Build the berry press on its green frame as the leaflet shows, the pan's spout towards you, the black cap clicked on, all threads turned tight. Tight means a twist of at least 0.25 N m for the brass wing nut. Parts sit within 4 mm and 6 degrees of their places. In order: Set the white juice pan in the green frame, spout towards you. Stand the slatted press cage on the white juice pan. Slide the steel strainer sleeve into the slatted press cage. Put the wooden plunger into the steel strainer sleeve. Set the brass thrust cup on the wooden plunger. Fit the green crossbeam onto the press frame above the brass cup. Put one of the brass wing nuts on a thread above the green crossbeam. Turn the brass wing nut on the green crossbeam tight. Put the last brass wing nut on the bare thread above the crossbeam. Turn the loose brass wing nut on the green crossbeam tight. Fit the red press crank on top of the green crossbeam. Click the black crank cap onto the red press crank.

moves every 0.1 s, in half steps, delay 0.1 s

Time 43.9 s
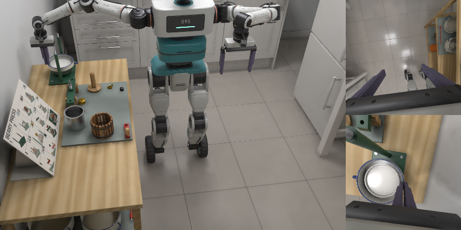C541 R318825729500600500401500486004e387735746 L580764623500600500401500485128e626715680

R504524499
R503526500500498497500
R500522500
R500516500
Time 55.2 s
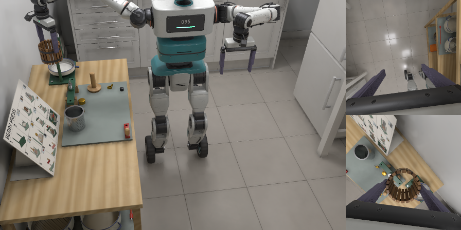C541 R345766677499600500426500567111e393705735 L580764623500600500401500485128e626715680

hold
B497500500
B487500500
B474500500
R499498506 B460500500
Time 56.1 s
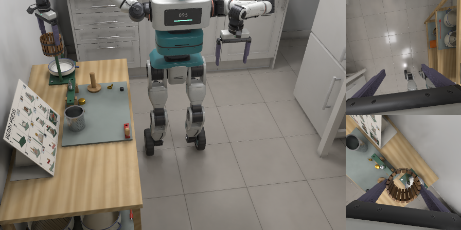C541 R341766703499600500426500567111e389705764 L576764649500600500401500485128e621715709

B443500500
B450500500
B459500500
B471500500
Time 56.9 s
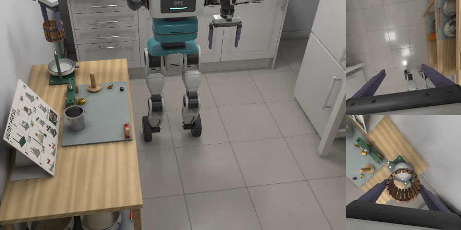C541 R336766733499600499426500567111e385705791 L571764679500600499401500485128e617715736

hold
hold
hold
hold
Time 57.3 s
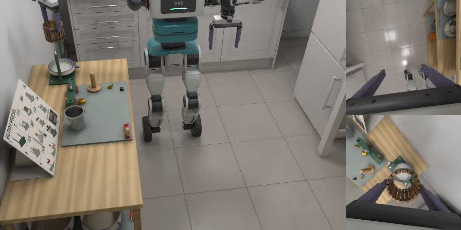C541 R336766732499600500426500567111e385705790 L571764678500600500401500485128e617715735

R502508499
R502524499
R500546497
R502566496
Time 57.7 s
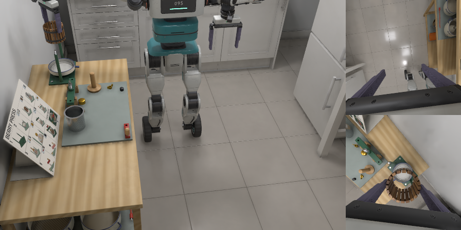C541 R337769732499600500426500567111e384706791 L571764678500600500401500485128e617715735

R502582496
R502590499
R500592500
R500592500
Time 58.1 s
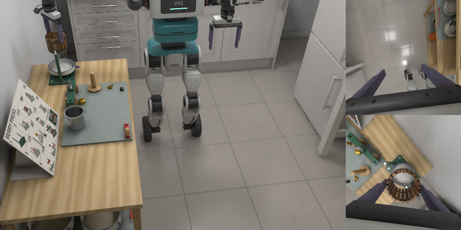C541 R337789732499600500426500567111e382711791 L571764678500600500401500485128e617715735

R502584499
R503572500
R501550502
R500530500
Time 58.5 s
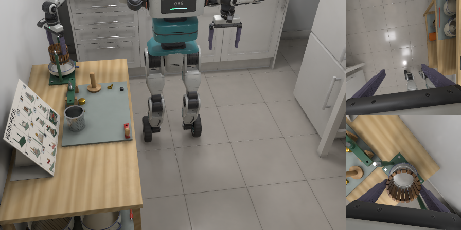C541 R337805731499600500426500567111e380715789 L571764678500600500401500485128e617715735

R500512500
hold
hold
R500498500
hold
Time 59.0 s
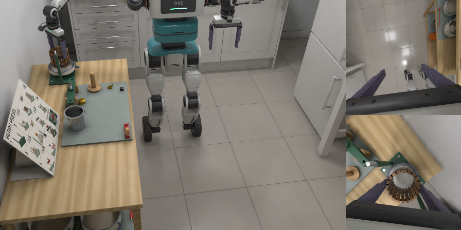C541 R337809732499600500426500567111e379716789 L571764678500600500401500485128e617715735

hold
R500506500e497510502
R499514498
R499522498
R500526500
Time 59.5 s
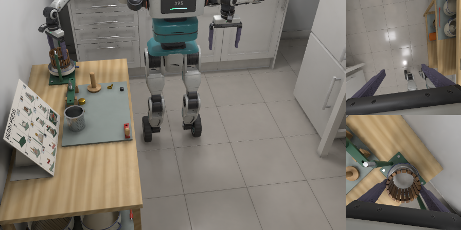C541 R337812731499600500426500567111e379718789 L571764678500600500401500485128e617715735

R500522500
R500518500
R500514500
R500512500
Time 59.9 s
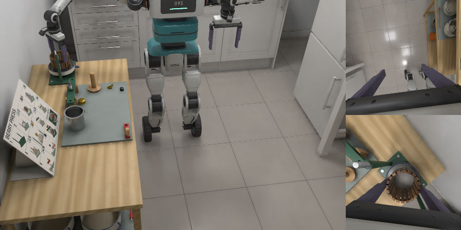C541 R337817731499600500426500567111e378719787 L571764678500600500401500485128e617715735

R500506500
hold
hold
R500500500500500500515
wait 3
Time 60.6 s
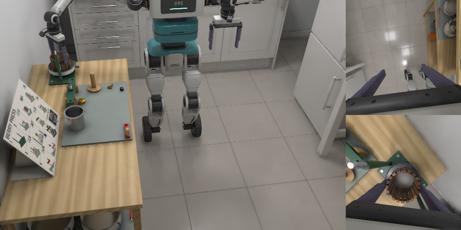C541 R337818731500600500426500567111e377720787 L571764678500600500401500485128e617715735

hold
hold
R500494500
R500484500
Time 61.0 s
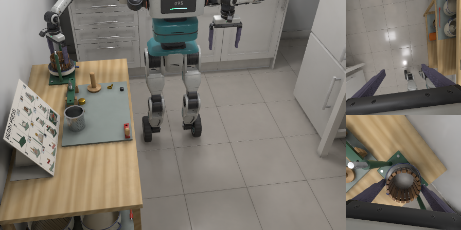C541 R337818731500600500426500567126e377720787 L571764678500600500401500485128e617715735

R500464500
R501442502
R500420500
R500404500
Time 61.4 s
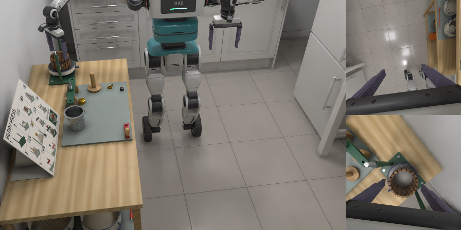C541 R337808731499600500426500567126e379717788 L571764678500600500401500485128e617715735

R503396495e513478513
R507398484
R517418466500518500500
R527448445500548500500
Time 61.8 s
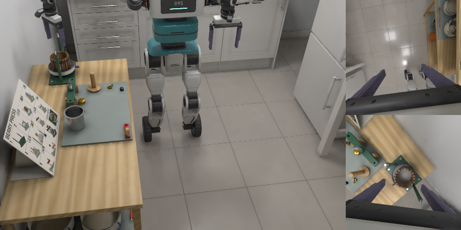C541 R338784728499600499429500571126e382710789 L571764679500600500401500485128e617715735

R537474424499568498500
R543492409499570498500
R545500405500570500500
R546502407500574500500
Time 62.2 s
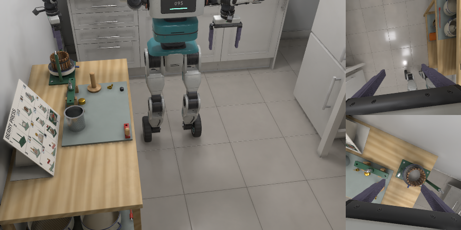C541 R346781712499600500467500594126e381708781 L571764678500600500401500485128e617715735

R544504408499576498500
R545510405497574500500
R543518407498574501500
R543528409498574501500
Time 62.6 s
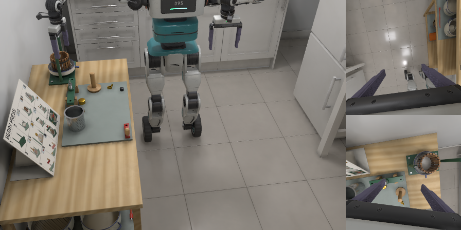C541 R356782692499600501522499597126e381708764 L571764678500600500401500485128e617715735

R543538409497570500500
R542546412497566500500
R539552415497564500500
R539556415497562500500
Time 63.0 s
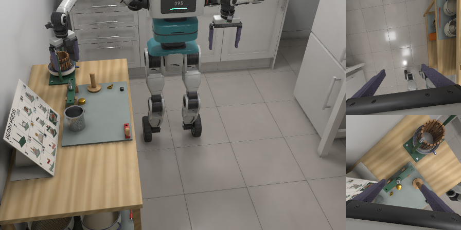C541 R366791673499600501568499573126e385709745 L571764678500600500401500485128e617715735

R537554422497556500500
R532548431498550501500
R524536447498538501500
R515522465497524500500
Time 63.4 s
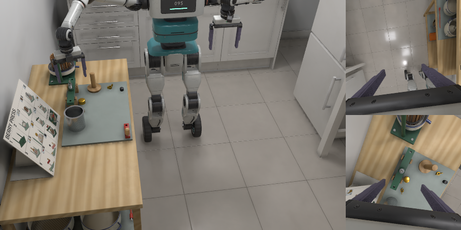C541 R373803657500600502592500540126e394713726 L571764678500600500401500485128e617715735

R508510481497514500500
hold
R500500497
hold
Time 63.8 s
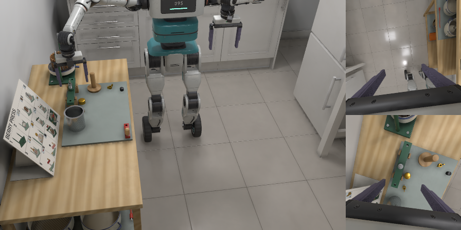C541 R375805653500600501595500531126e397716721 L571764678500600500401500485128e617715735

hold
B504500500
B515500500
B529500500
B542500500
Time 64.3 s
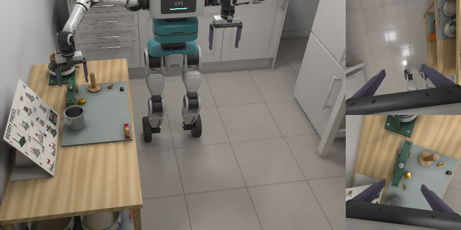C541 R375804650500600500595500532126e398716715 L572763675500600499401500485128e618715729

B552500500
B557500500
B558500500
B553500500
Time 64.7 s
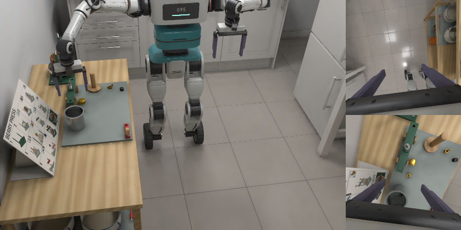C541 R379805627500600501595500532126e402716691 L576764652500600500401500485128e622715705

B545500500
B533500501
B518500501
hold
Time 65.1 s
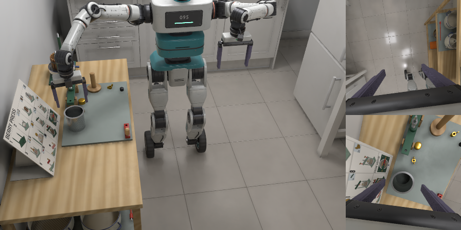C541 R382805609500600501595500532126e404716678 L578764634500600500401500485128e624715692

hold
hold
hold
hold
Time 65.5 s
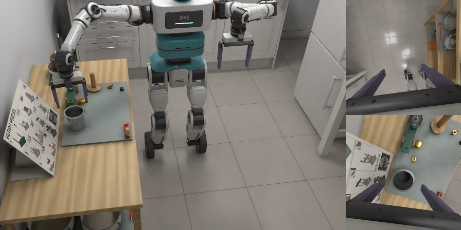C541 R382805609500600501595500532126e404716677 L578764634500600500401500485128e624715691

hold
hold
R500508500
R500518500
